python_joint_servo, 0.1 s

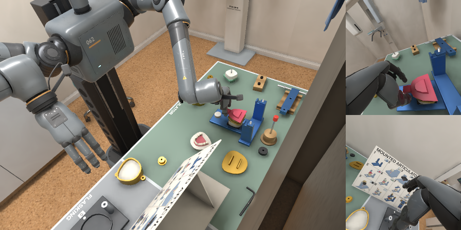R joints 44 131 -40 114 -67 53 -158, 469 -379 309, -1 0 -100, 98 -17 -1, 96, tips 17 -13 122, 29 106 123, 6 107 125, -18 107 121. L joints 113 13 -129 68 124 -86 172, 621 92 84, 16 6 -98, 39 -92 0, 18, tips 16 -22 124, 26 -70 125, 6 -44 73, -13 -40 65. Torso joints 663. Base. Camera 889 -471 766, -47 47 -75, 80 59 -14
right.servo_j([0.770, 2.293, -0.690, 1.986, -1.169, 0.918, -2.766])
right.gripper.move(0.096)
right.move_thumb(0.017, -0.013, 0.122)
right.move_index(0.029, 0.106, 0.123)
right.move_middle(0.006, 0.107, 0.125)
right.move_ring(-0.018, 0.107, 0.121)
left.servo_j([1.966, 0.227, -2.260, 1.181, 2.160, -1.494, 2.996])
left.gripper.move(0.018)
left.move_thumb(0.016, -0.022, 0.124)
left.move_index(0.026, -0.070, 0.125)
left.move_middle(0.006, -0.044, 0.073)
left.move_ring(-0.013, -0.040, 0.065)
torso.move(0.663)
base.move(0.000, 0.000, 0.000)

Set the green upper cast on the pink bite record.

right.servo_j([0.771, 2.295, -0.692, 1.988, -1.168, 0.917, -2.767])
left.servo_j([2.019, 0.264, -2.238, 1.210, 2.170, -1.532, 2.983])
left.gripper.move(0.019)
left.move_middle(0.006, -0.044, 0.074)
left.move_ring(-0.013, -0.041, 0.067)
